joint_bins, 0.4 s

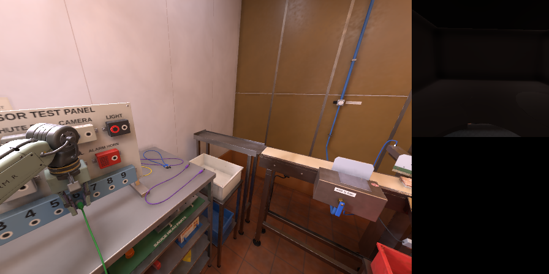R joints -70 106 70 90 -99 -103 -52, 730 215 994, 14 8 -99, 47 -88 0, 25. Torso joints 581. Base. Head -22 19. Camera 242 -36 1353, 87 -36 -33, -38 -92 0

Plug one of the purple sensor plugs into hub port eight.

128 128 127 128 128 127 128 61 128 128 128 128 128 128
